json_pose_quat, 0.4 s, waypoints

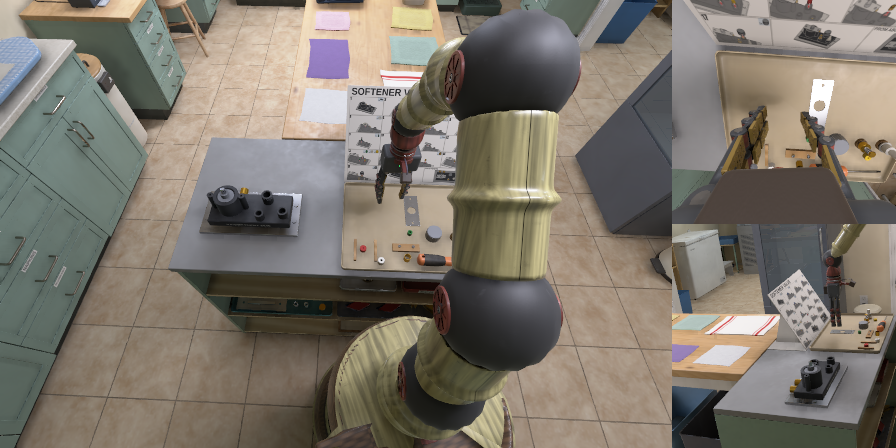R 524 -168 99, 0 1 -100, -26 -97 -1, 54. Camera 41 168 862, 49 -17 -86, -32 -95 0
{"arm": {"position": [0.524, -0.168, 0.099], "rotation": [0.007, -0.991, 0.131, 0.000], "gripper": 0.054}}

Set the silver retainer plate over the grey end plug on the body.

{"arm": {"position": [0.501, -0.241, 0.056], "rotation": [0.000, -0.983, 0.184, 0.003]}}
